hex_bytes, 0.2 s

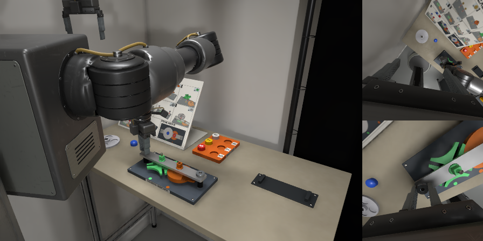R -149 514 850, -1 100 0, 56 0 -83, 27. L -340 115 971, 0 100 0, 99 0 -17, 110. Base. Camera 586, -1 42 91, 100 2 0

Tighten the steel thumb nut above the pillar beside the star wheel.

8038038027F080ED34FFF800800800800800800000800800800
